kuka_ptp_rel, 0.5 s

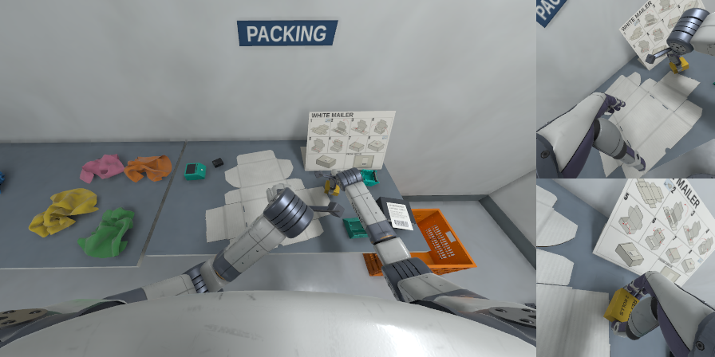R joints 17 22 -17 82 7 -61 32, 602 -297 860, 0 0 -100, 97 -26 0, 58, tips 16 12 124, 20 88 129, 4 82 125, -12 83 122, -28 104 102. L joints 16 -6 -56 124 -22 -115 44, 378 -53 1059, 0 0 -100, -100 0 0, 96, tips 15 12 123, 21 -106 124, 4 -106 125, -13 -107 122, -28 -104 102. Torso joints 853. Base. Head 0 53. Camera 124 -1 1557, 60 0 -80, 0 -100 0

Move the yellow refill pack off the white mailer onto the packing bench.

R: PTP_REL {A1 -0.35, A2 9.04, A3 -1.28, A4 -4.35, A5 20.60, A6 10.10, A7 -20.29}
R: GRIP(43.3)
